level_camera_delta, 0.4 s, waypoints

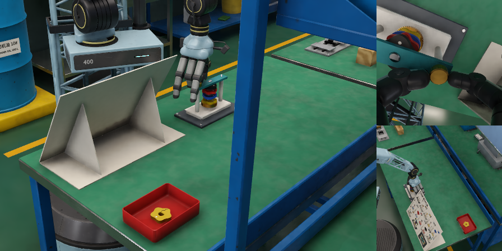R 42 664 1527, -2 100 -2, -42 -2 -91, 22, tips 0 -25 157, 30 95 176, 0 21 160, -30 95 177. Base. Camera 1640, 1 47 88, 100 -2 0

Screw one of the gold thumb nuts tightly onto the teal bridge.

R501500498500422500508t500497500i500501499m500504499r500501499 B500500500
